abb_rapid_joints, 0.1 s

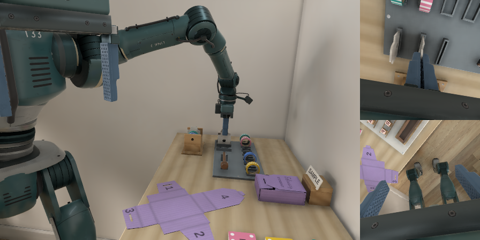R joints 114 12 -91 82 -67 98 -109, 443 -1 1131, 0 0 -100, 0 -100 0, 110. L joints 116 44 117 79 -124 -53 -69, 191 695 871, -1 0 -100, 60 -80 0, 2. Torso joints 392. Base. Camera 748 -107 1186, -69 67 -27, 70 72 2
T_ROB_R: MoveAbsJ [113.9,12.4,-90.5,82.2,-67.3,97.6,-108.7], vmax, fine, tool0;
T_ROB_R: g_MoveTo 110.0;
T_ROB_L: MoveAbsJ [116.1,43.5,117.1,79.1,-124.3,-52.5,-69.0], vmax, fine, tool0;
T_ROB_L: g_MoveTo 1.9;
Set_torso [392.2];
Set_base [0.0,0.0,0.0];

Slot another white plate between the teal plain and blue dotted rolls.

T_ROB_R: MoveAbsJ [113.9,12.4,-90.5,82.3,-67.3,97.6,-108.7], vmax, fine, tool0;
T_ROB_L: MoveAbsJ [119.0,41.5,113.4,80.5,-125.1,-54.8,-68.9], vmax, fine, tool0;
T_ROB_L: g_MoveTo 0.0;
Set_base [-0.1,0.0,0.0];
